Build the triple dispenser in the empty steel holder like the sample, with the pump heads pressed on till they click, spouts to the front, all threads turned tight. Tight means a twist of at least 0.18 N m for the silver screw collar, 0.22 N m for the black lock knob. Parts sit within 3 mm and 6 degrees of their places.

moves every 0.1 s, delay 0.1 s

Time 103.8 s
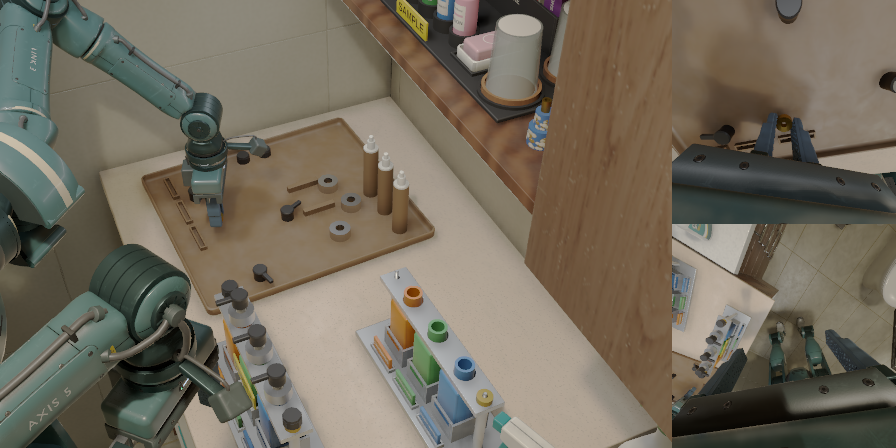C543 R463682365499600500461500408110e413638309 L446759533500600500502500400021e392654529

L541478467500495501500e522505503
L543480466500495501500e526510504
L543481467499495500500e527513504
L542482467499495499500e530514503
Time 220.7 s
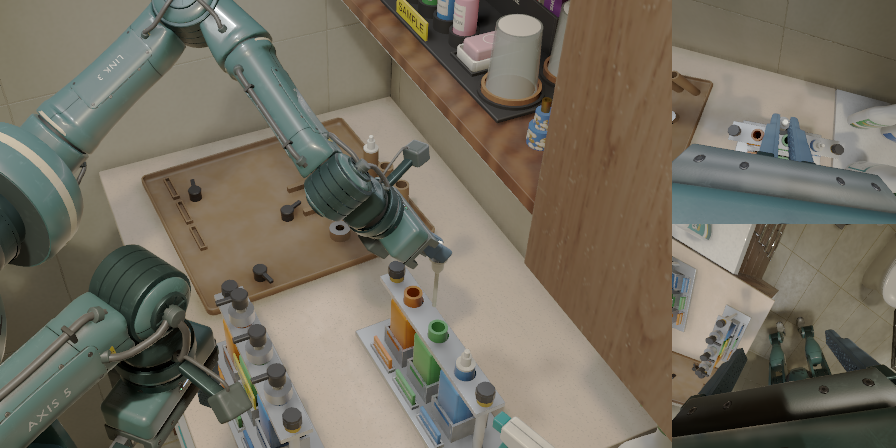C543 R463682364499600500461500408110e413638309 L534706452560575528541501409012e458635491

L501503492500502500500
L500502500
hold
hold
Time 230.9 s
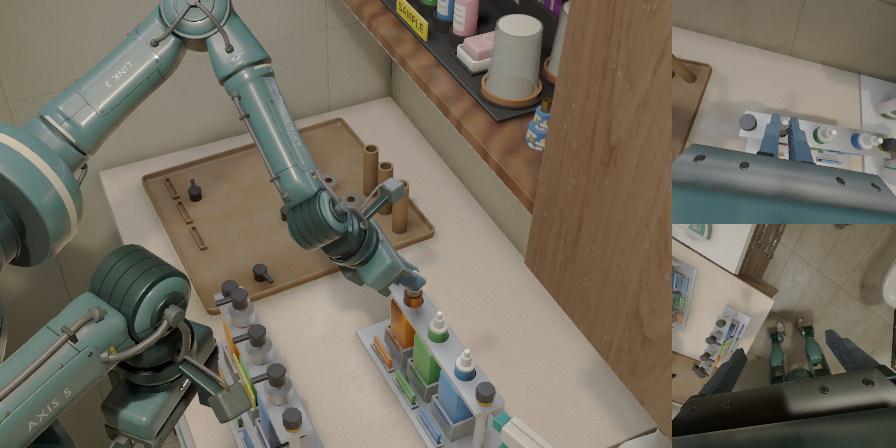C543 R463682365499600500461500408110e413638309 L527729463560576526539500408012e458639495

L500507500
hold
hold
hold
L499501500500500500511
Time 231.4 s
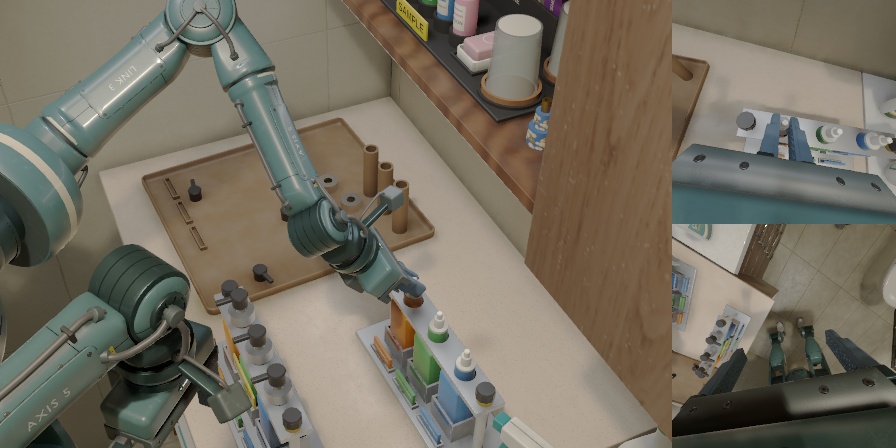C543 R463682365499600500461500408110e413638309 L527731463560576525539500408012e459640494

hold
L500501500
hold
L500498500
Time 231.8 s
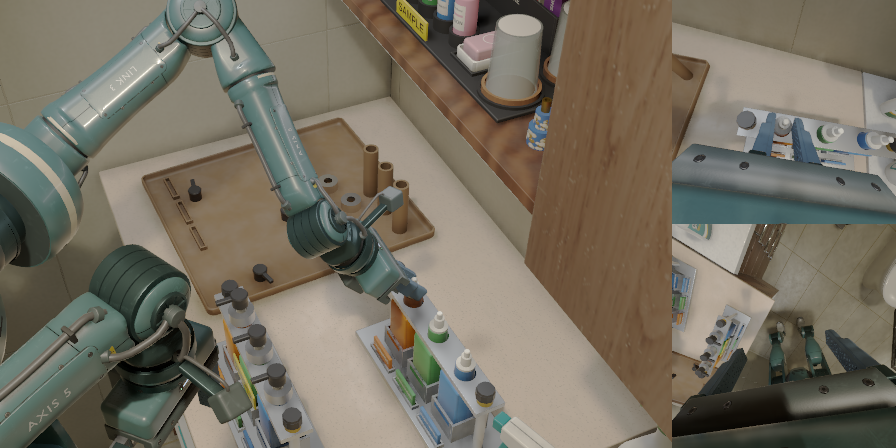C543 R463682365499600500461500408110e413638309 L527731463560576526539500408023e459641494

L500490500
L499481503e490488504
L493476513
L488477522500500500527
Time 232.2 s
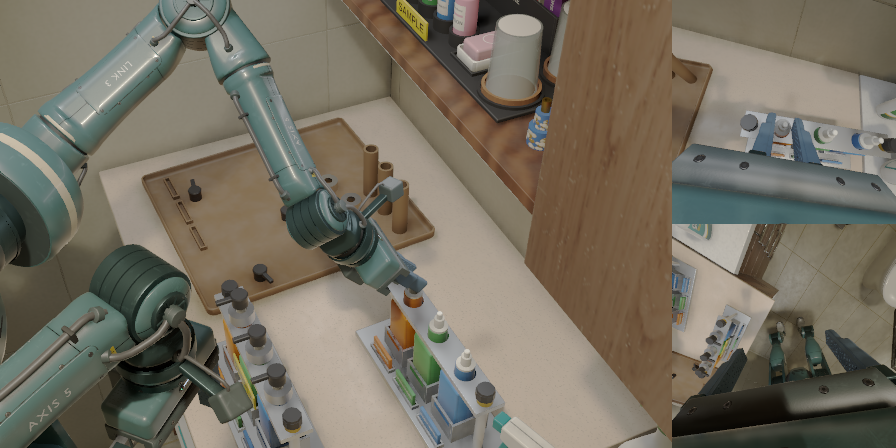C543 R463682365499600500461500408110e413638309 L527726464561575525539500408023e457638495

L486485524
L489491520
L494496513
L497499507
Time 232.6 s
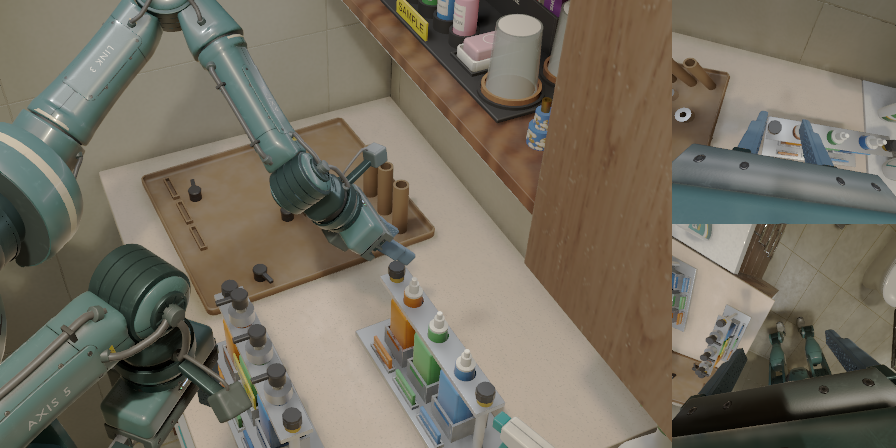C543 R463682365499600500461500408110e413638309 L521720473560576525538500408049e447637505

L499500503
hold
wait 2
L500499502
L501498506501499500500
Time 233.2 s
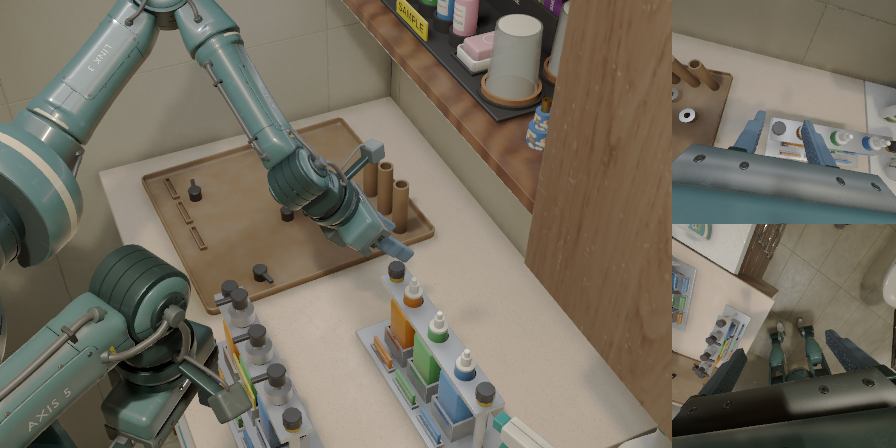C543 R463682364499600500461500408110e413638309 L521720474560576525539500408050e446637507

L502497512501498500500
L502495518502496500500
L501493524502495500500
L501492529503495500500
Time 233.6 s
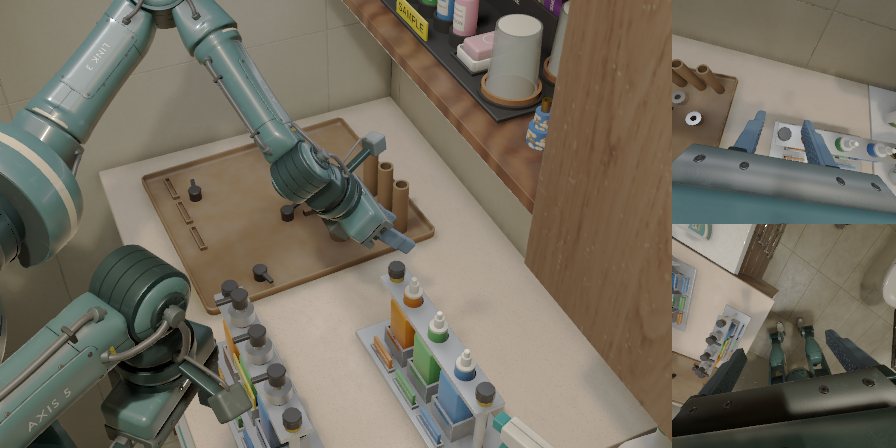C543 R463682365499600500461500408110e413638309 L522719479560575528541502409050e444637508

L500492534503494501500e487502510
L498492539503493502500e485504512
L496492543502492503500e483505514
L493494545502491503500e483506514
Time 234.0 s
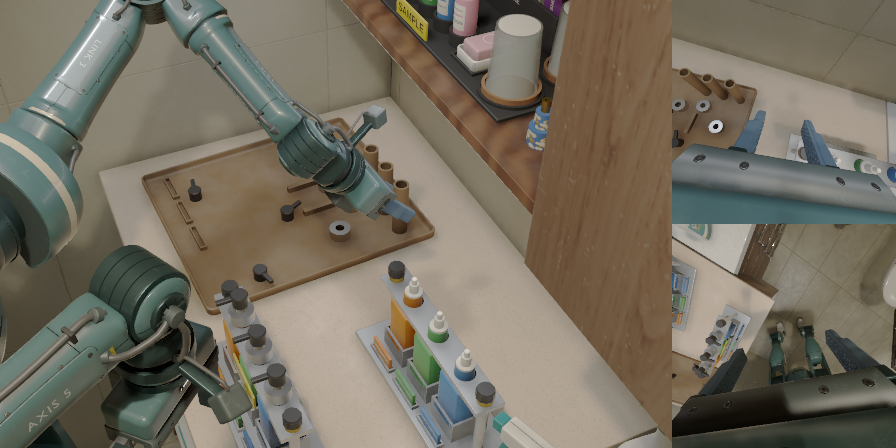C543 R463682364499600500461500408110e413638309 L522716492556575536549506413050e438637512

L491497546501491504500e482508514
L488500546500492506500e483511514
L485503545499492507500e482513515
L483507542498492508500e483515515
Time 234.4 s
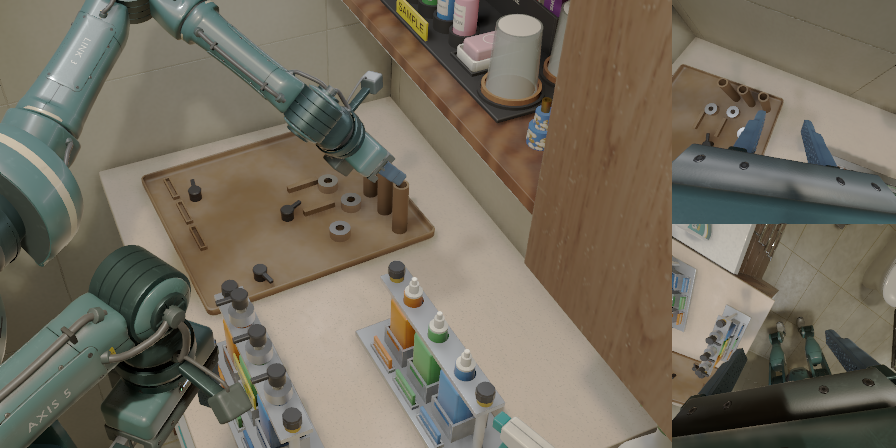C543 R463682364499600500461500408110e413638309 L518714511547577543558510419050e431641518

L481512538497493508500e485518514
L481515534496495509500e486520513
L480518528495497510500e488521512
L481521523493498510500e491521510
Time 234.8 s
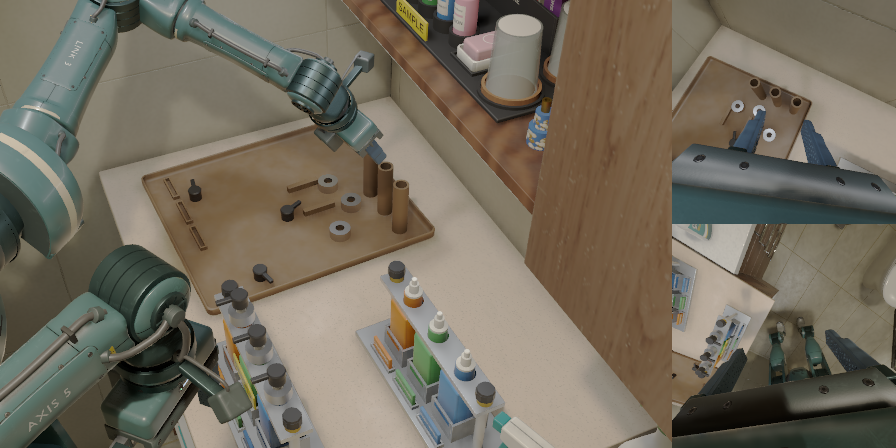C543 R463682365499600500461500408110e413638309 L511718527533584543564513425050e424648524

L482523517492499510500e493523509
L484525512492501510500e495525508
L487524506491502510500e498523506
L489524503491503509500e501520504
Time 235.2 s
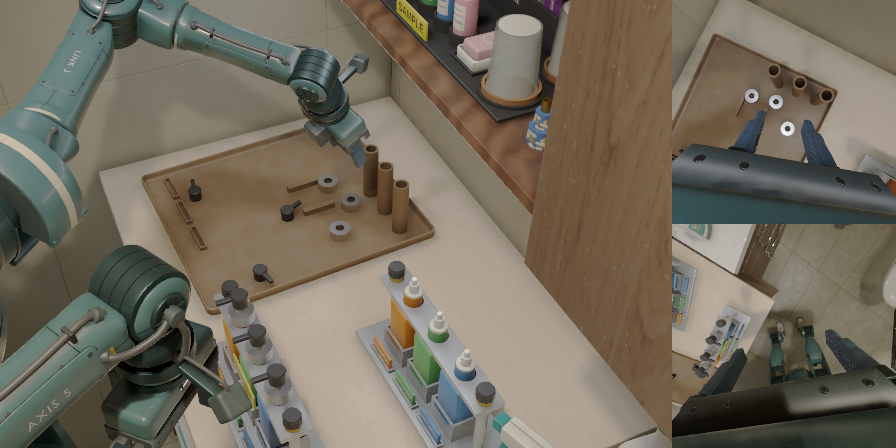C543 R463682365499600500461500408110e413638309 L503727535520592534563514423050e421657528

L491523499491505508500e502520503
L493520496491506508500e504519502
L495518493491506507500e505517501
L497516492492506506500e506514500
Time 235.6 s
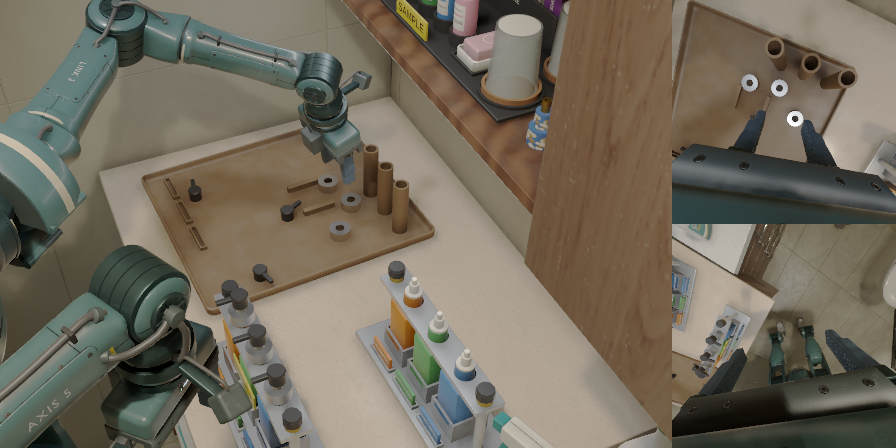C543 R463682364499600500461500408110e413638309 L499737535510597520556511418050e421666529

L498514492493507505500e506514500
L500511491493507504500e506513500
L501508492494506504500e506509499
L501506493495505503500e507507499
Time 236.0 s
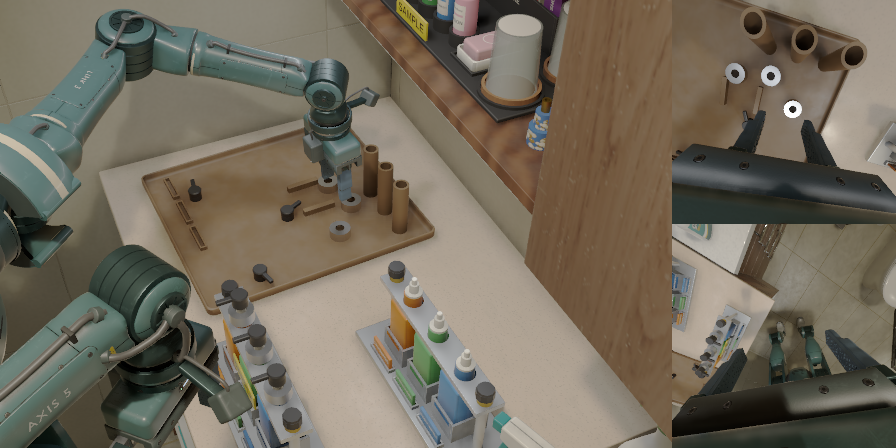C543 R463682365499600500461500408110e413638309 L498743531504600508547505412050e423671529

L501505493496505502500e505505499
L501504495496504502500e505505500
L501503496497503502500
L501502497498502501500
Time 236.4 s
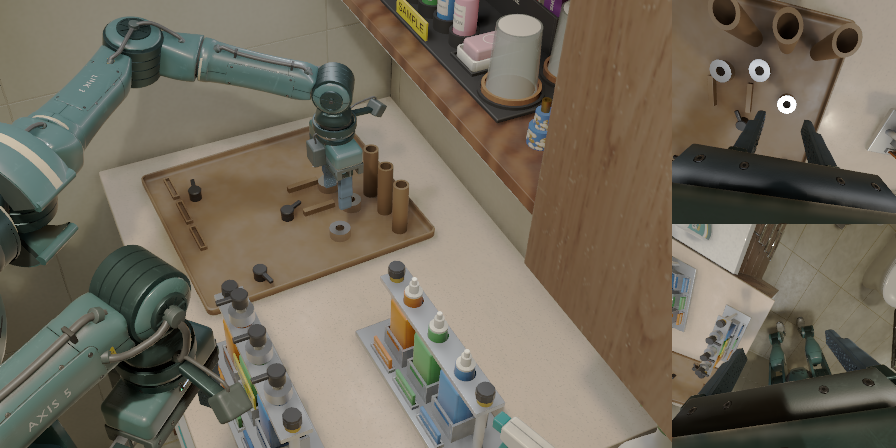C543 R463682364499600500461500408110e413638309 L499745529500600501541501409050e425674529

hold
L500500499
hold
hold
L500506500500495500500
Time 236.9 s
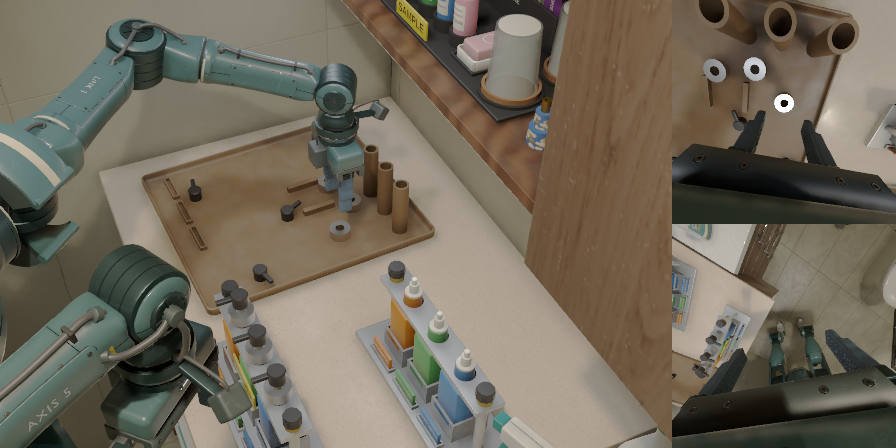C543 R463682365499600500461500408110e413638309 L499745528499600500539500408050e426674528

L501512500500488500500
L501519501500482500500
L501522501500479500500
L500520501500480500500
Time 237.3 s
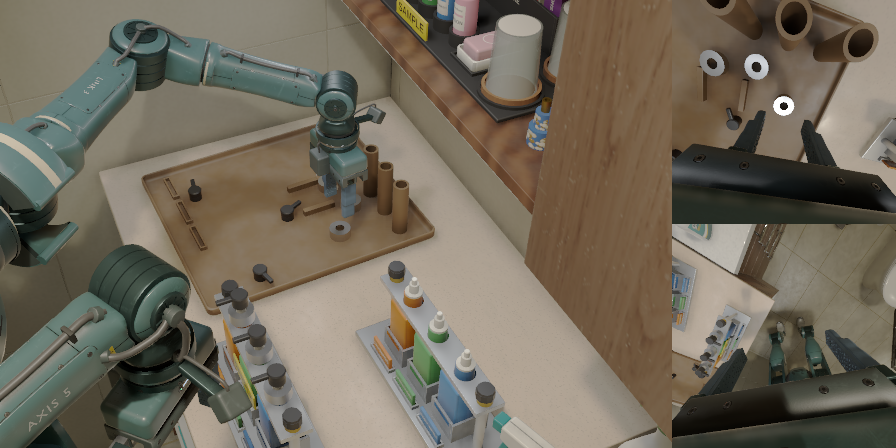C543 R463682365499600500461500408110e413638309 L499750528499600500552500415050e428674528

L500514500500485500500
L500508500500491499500
L500505500500496499500
hold
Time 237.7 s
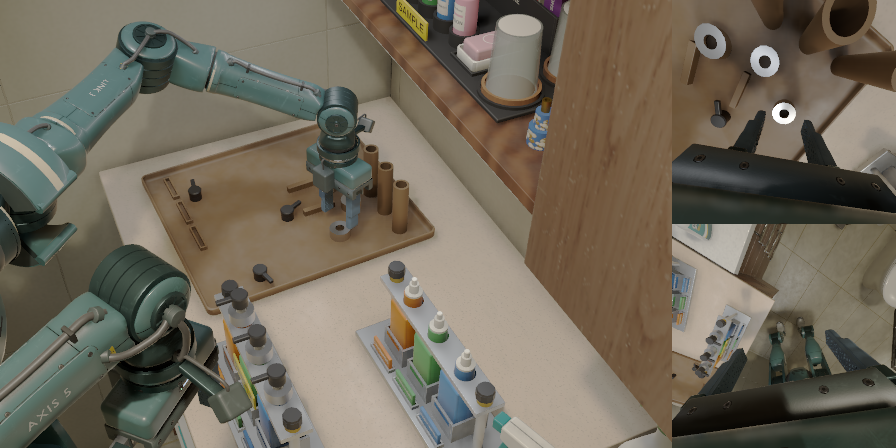C543 R463682365499600500461500408110e413638309 L499756528500600499570500429050e429675527

hold
hold
L501508500501500501500
L501516500
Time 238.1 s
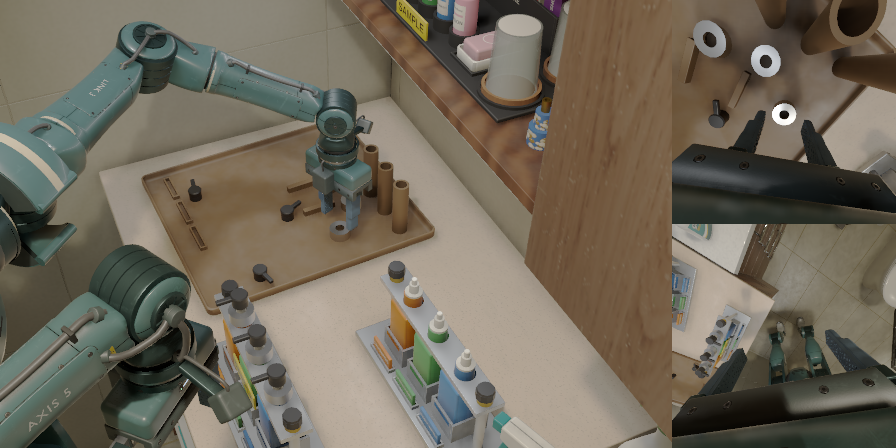C543 R463682365499600500461500408110e413638309 L499757528500600499571500429050e429675527

L500521500
L500519500
L500513500
L500507500
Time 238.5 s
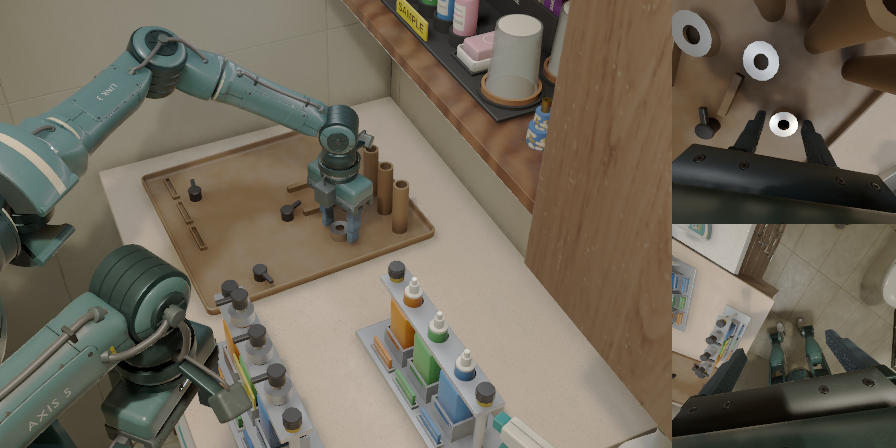C543 R463682365499600500461500408110e413638309 L500765528499600500571501429050e433676526

hold
hold
L500500500500499500477
hold
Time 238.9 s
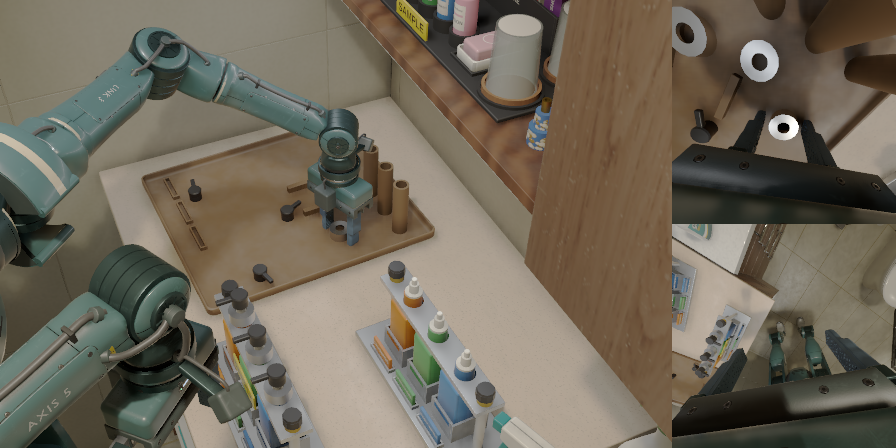C543 R463682365499600500461500408110e413638309 L500766528499600500571501429050e434676526

L500500500500500500500
hold
hold
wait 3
L500486498
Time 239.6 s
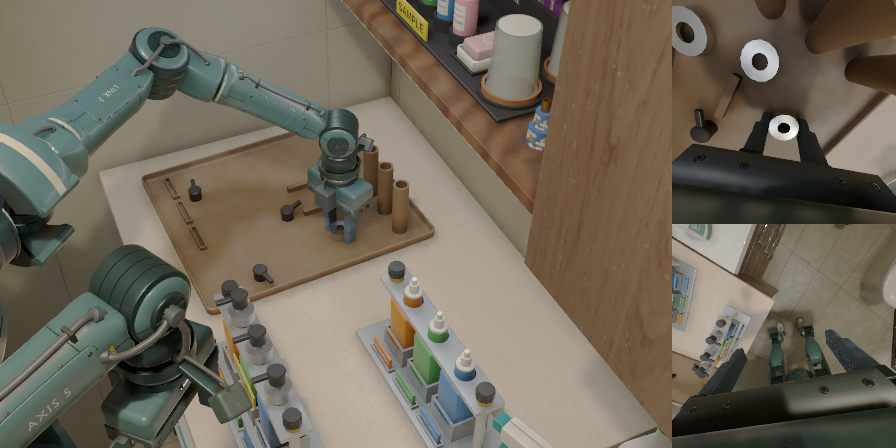C543 R463682365499600500461500408110e413638309 L500766528499600500571501430036e434676526

L501472494500499500500
L505462481500495500500
L508461468500492500500
L510461459500491500500
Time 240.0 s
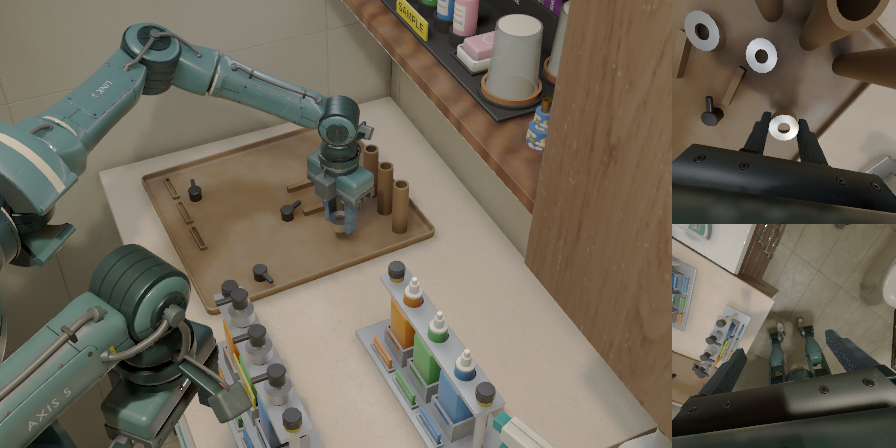C543 R463682365499600500461500408110e413638309 L500757525499600500573501432036e431675527

L510463457500490500500
L510463456500490500500
L510463457500490500500
L510463457499490500500
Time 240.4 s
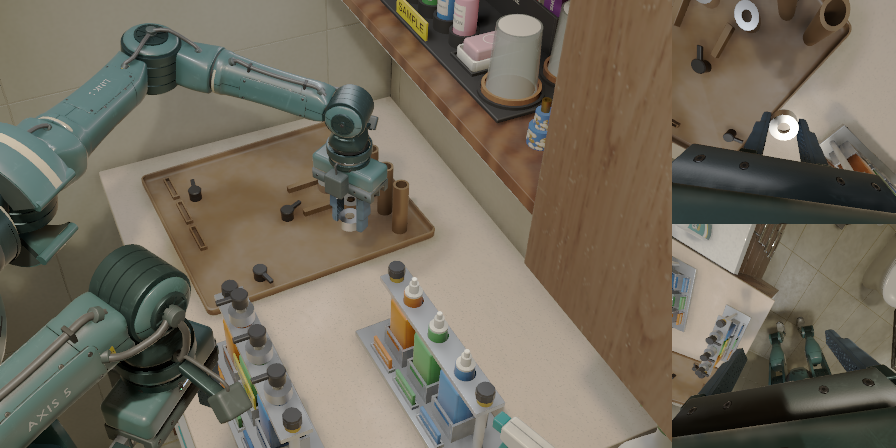C543 R463682365499600500461500408110e413638309 L504741507499600501582501442036e433675526

L511464456499489500500
L513468455500487501500
Re500500500 L517474453500484501500e532497480
L522483451500478500500
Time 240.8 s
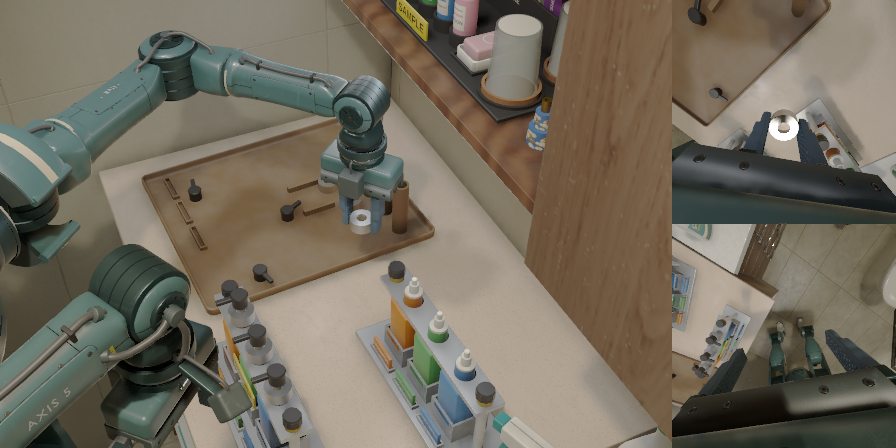C543 R463682365499600500461500408110e413638309 L509726489499600501590501456036e442675521

L527491450500474499500
L528501451500472500500
L531505451500470499500
L531507453500469499500
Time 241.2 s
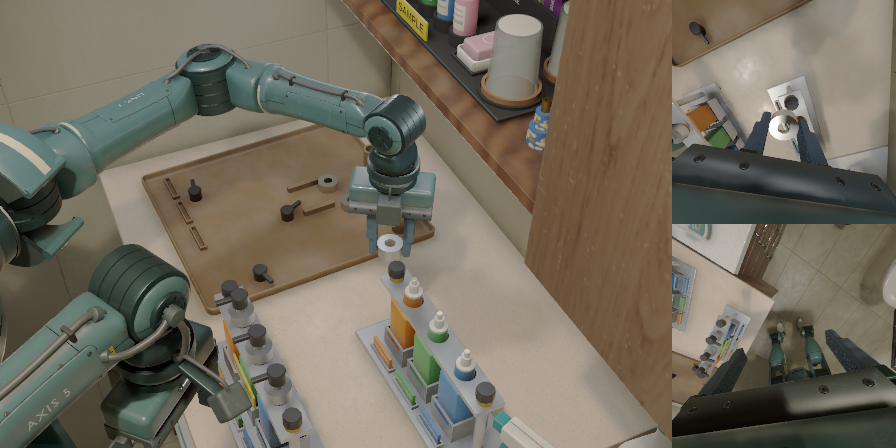C543 R463682365499600500461500408110e413638309 L519721469498600501599502490036e457674509

L529506455499470499500
L524505462499476499500
L518505472500482499500e517498472
L510506485500490500500
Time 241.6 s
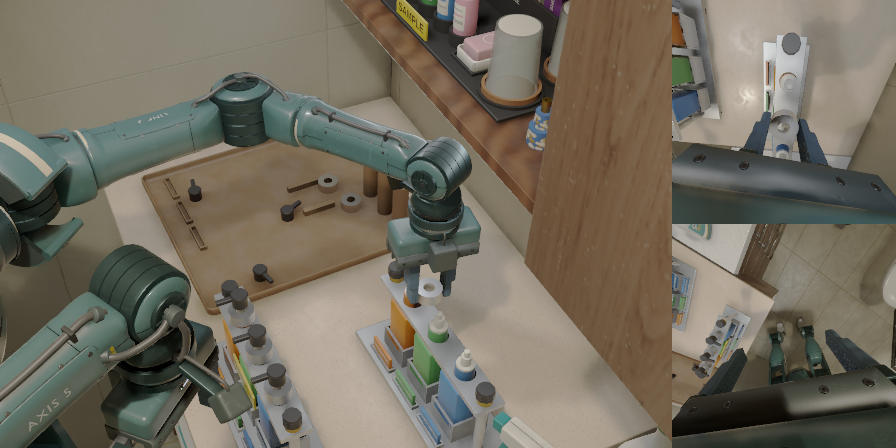C543 R463682364499600500461500408110e413638309 L531724450499600500595501530036e470675492

L504507495
L500509500
L500509501
L500507500
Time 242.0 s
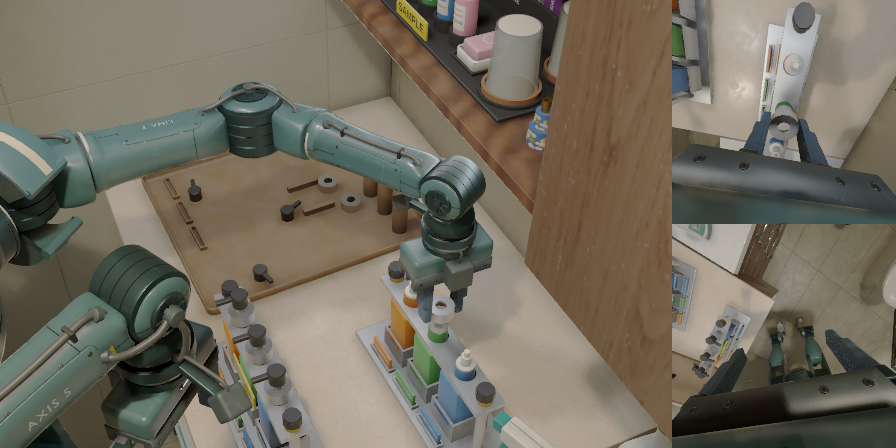C543 R463682365499600500461500408110e413638309 L534727446499600500592501539036e472675488

L500504500
L500502500
hold
hold
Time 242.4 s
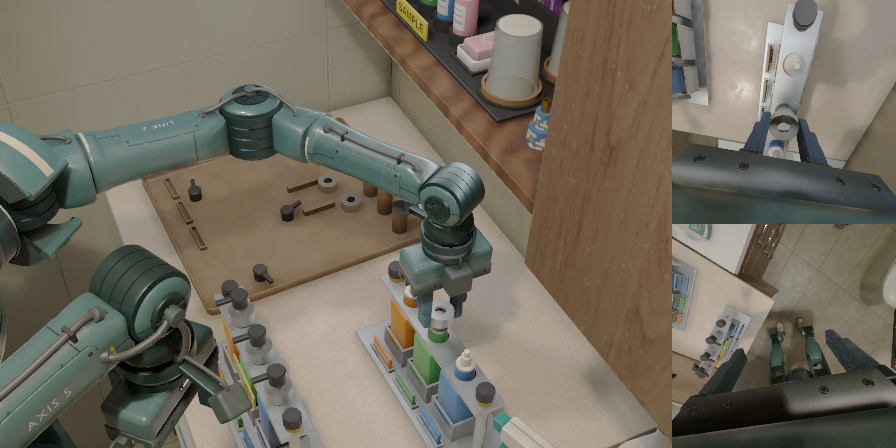C543 R463682365499600500461500408110e413638309 L534729446499600500592501538036e472676488

hold
L500502501
L499504501
L499505501
L500506500
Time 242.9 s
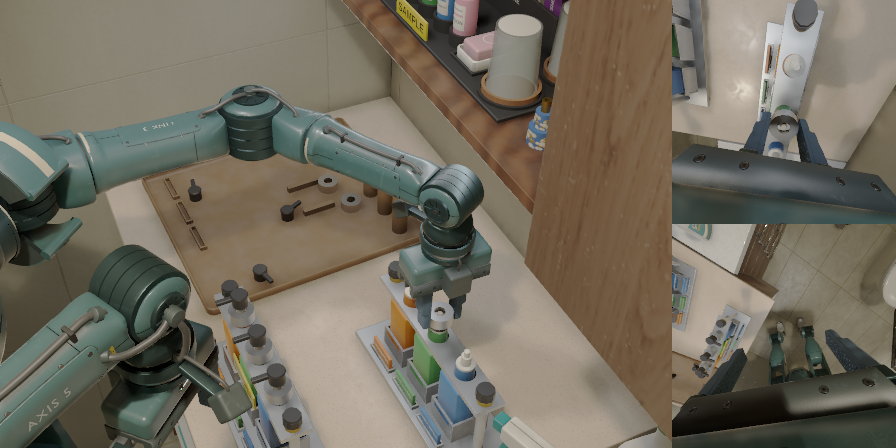C543 R463682365499600500461500408110e413638309 L533730447499600500592501538036e472677488

L500506500
L500505500
L500503500
hold
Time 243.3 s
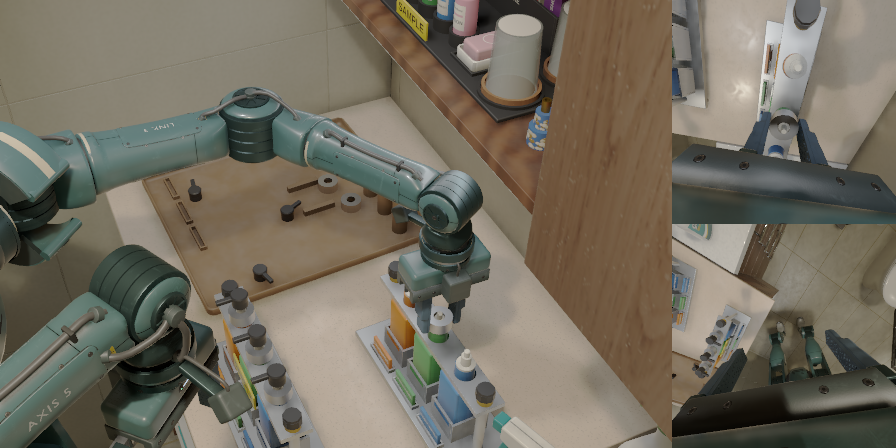C543 R463682365499600500461500408110e413638309 L533732447499600500592501538036e472678489

L500501500
hold
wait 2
L500500499504500501500
L500500499507500502500
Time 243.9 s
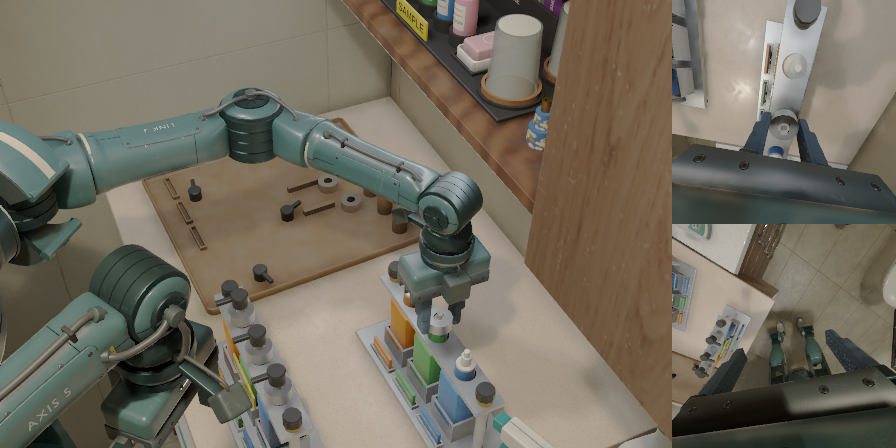C543 R463682365499600500461500408110e413638309 L533733447499600500592501538036e472678489

L500500498508500503500
L501501500508500503500
L500502500505500502500
L500502500502500501500
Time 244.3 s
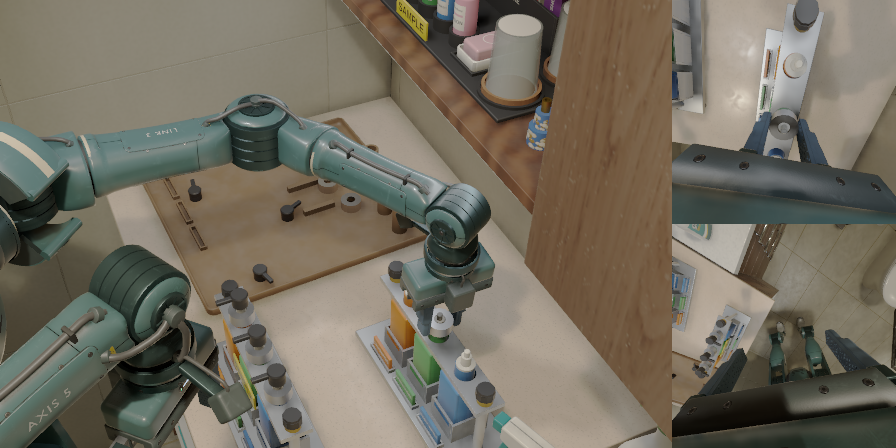C543 R463682364499600500461500408110e413638309 L534733446495599510592501538036e474677483

L500501501
L499501502
L499501501499500499500
L500501500497500499500
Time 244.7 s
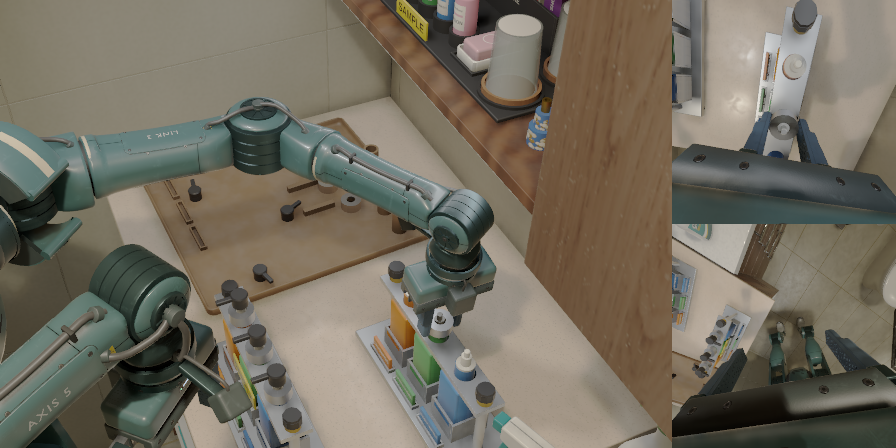C543 R463682365499600500461500408110e413638309 L533734447494599512592501538036e475677482

L500501500493500497500
L500501500490500496500
L500500500492500497500
hold
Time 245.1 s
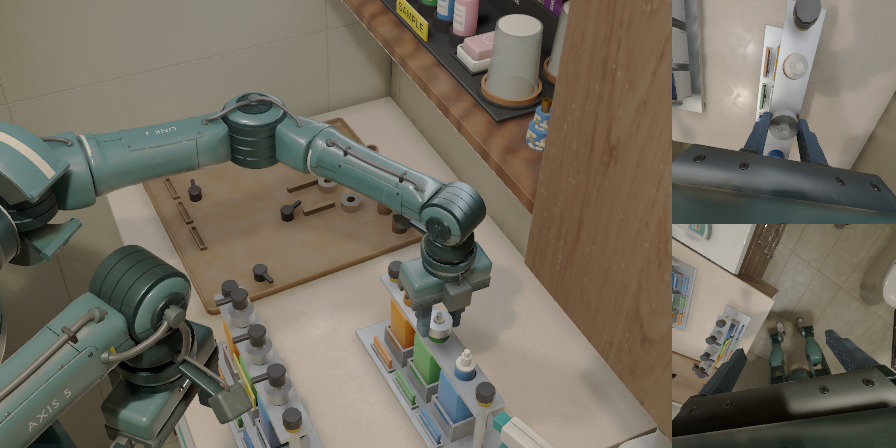C543 R463682364499600500461500408110e413638309 L533734447498600503592501538036e472678487

hold
L500500500500500500500
L500500500
L500501500
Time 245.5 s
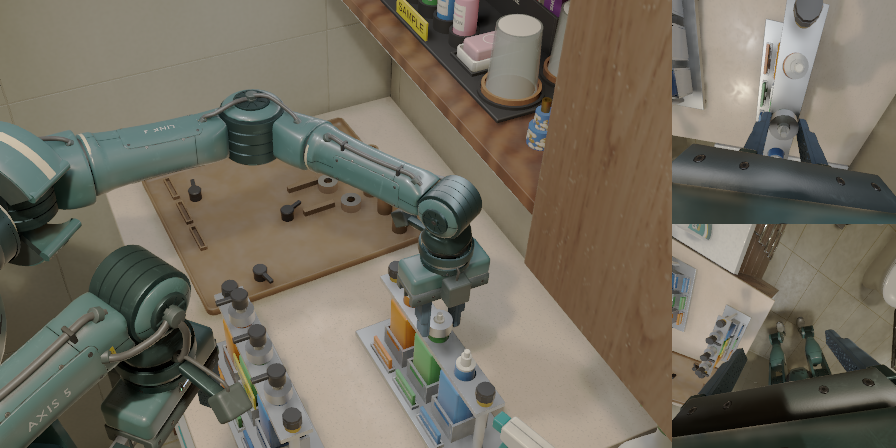C543 R463682364499600500461500408110e413638309 L533734447499600500592501538036e472679488

L500503500
L500503500500508500500
L500502500500523500500
L500502500500538500500e499498501
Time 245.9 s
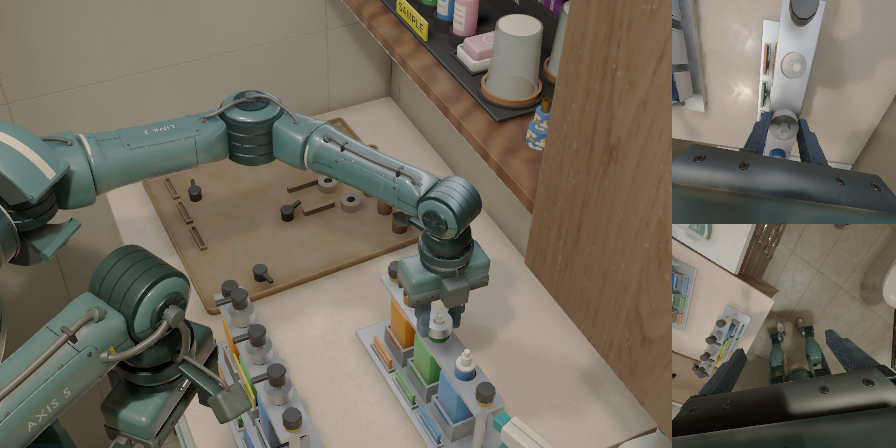C543 R463682364499600500461500408110e413638309 L533734446499600500595501531036e472679488

L501502500500549500500
L501502500500554500500
L501502500500556500500
L501502500500556500500
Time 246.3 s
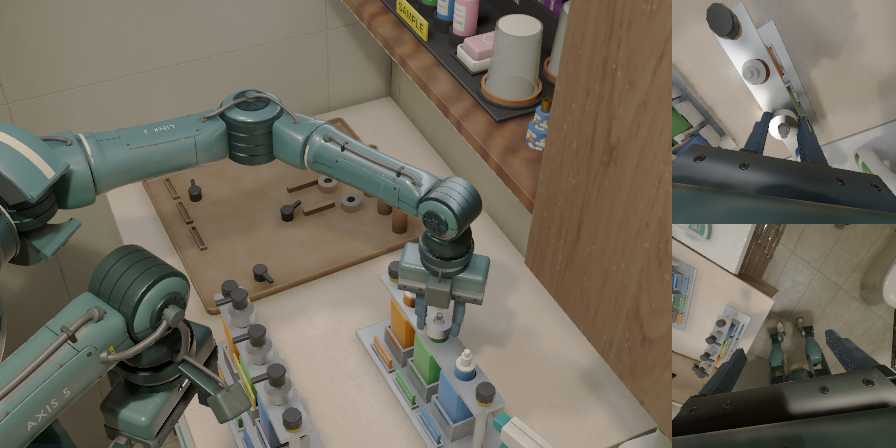C543 R463682364499600500461500408110e413638309 L534734446499600500593501463036e472678488

L500502500500555500500e501497500
L500502500500556500500
L500502500499556500500
L500502500499556501500
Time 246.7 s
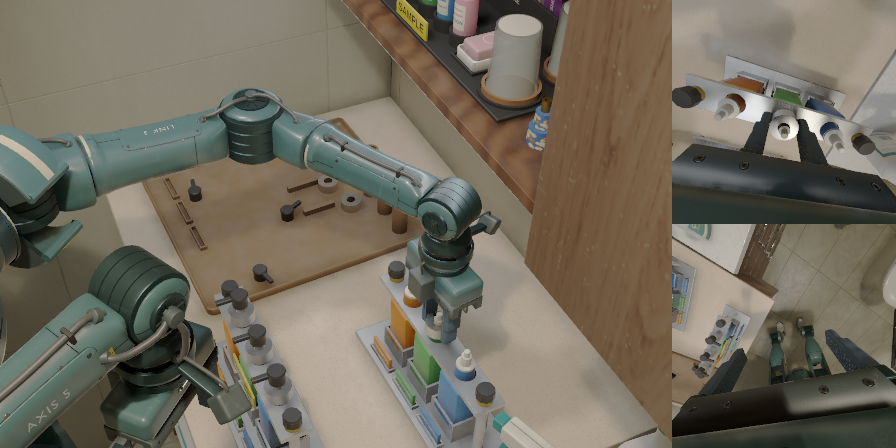C543 R463682364499600500461500408110e413638309 L534735446499600500540501408036e472678488

L500502500500556500500
L500502500500555500500e500499500
L500502500500555501500
L500501500500556501500
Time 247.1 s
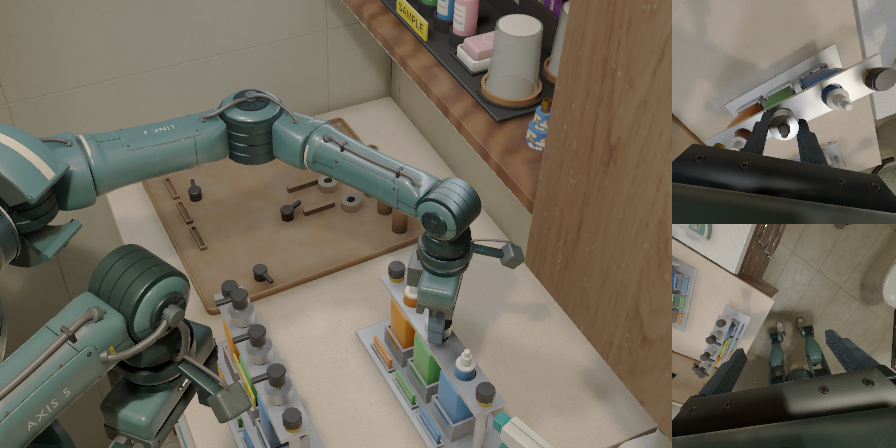C543 R463682365499600500461500408110e413638309 L534735446499600500463500407036e472678488

L500501500500556500500
L500501500500556500500e501497500
L500501500500555500500
L500501500500555500500
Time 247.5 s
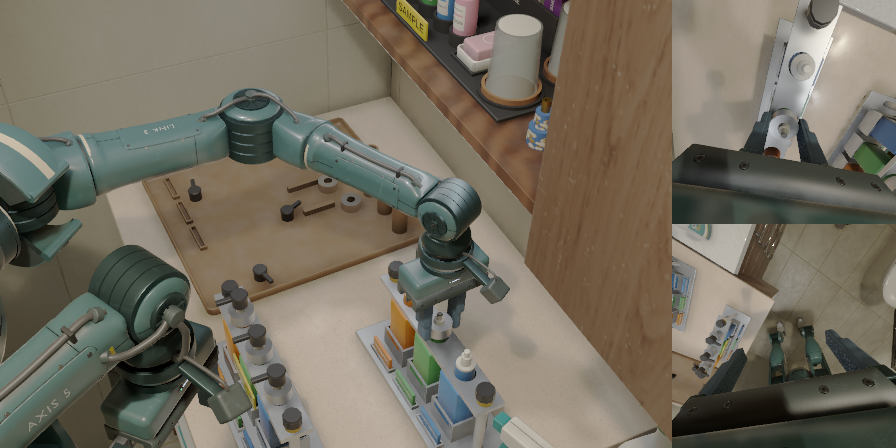C543 R463683364499600500461500408110e413638309 L534735446499600500408499462036e472678488

L500501500500555500500
L500501500500555500500
L500501501500555500500
L500501501500556500500e499497501
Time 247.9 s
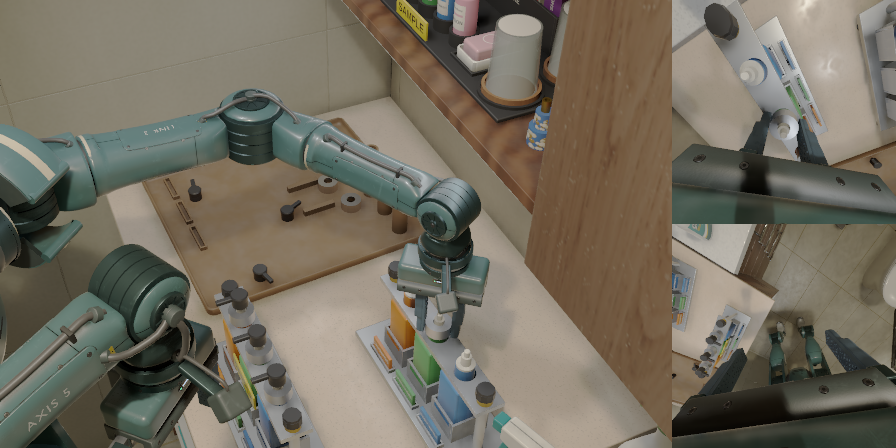C543 R463682365499600500461500408110e413638309 L533735446499600500407500538036e472678489

L500501501501556500500
L500501501501556500500
L500501501501555500500
L500501501500555500500
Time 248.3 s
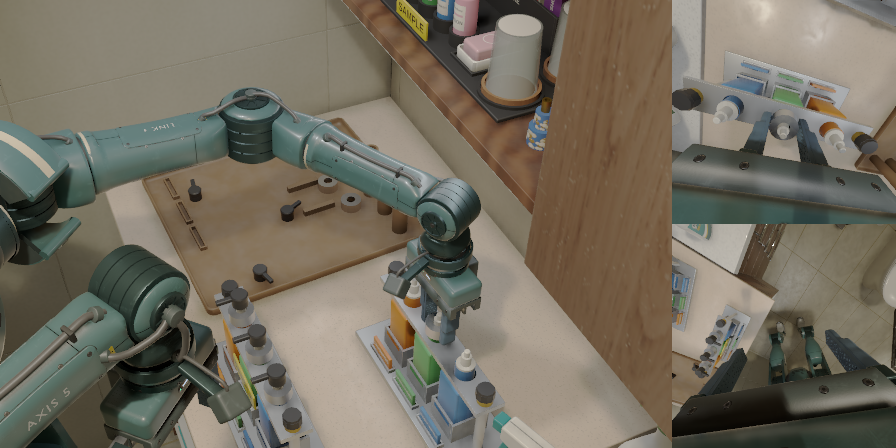C543 R463682364499600500461500408110e413637309 L533735446499600500463500593036e472678489

L500501501500555500500
L500501501501547500500e499497501
L500501501501532500500
L501501501500517500500
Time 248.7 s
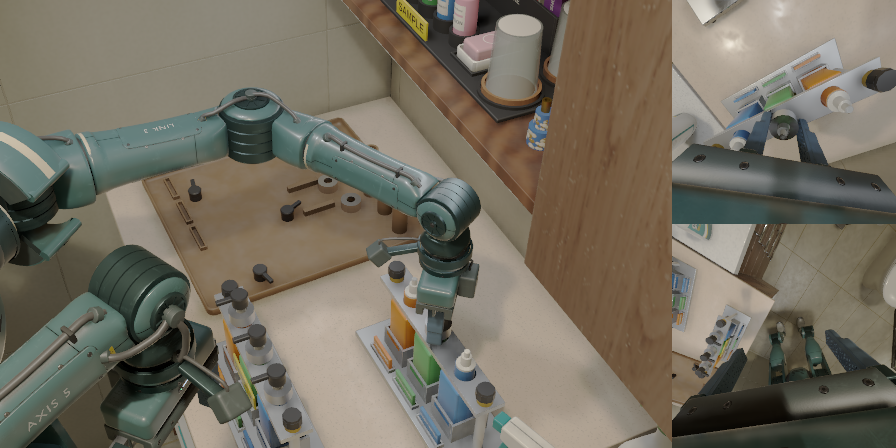C543 R463682364499600500461500408110e413638309 L533735446499600500532501595036e472678489

L501501501500507500500
hold
hold
L500501500501500500510
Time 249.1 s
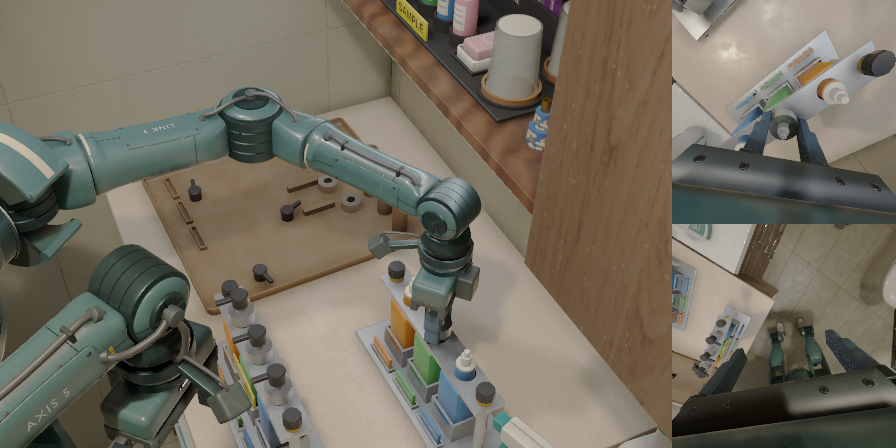C543 R463682364499600500461500408110e413638309 L533735446499600499542501591036e472678489

L500501500501500500507
hold
hold
L500499500500497500500
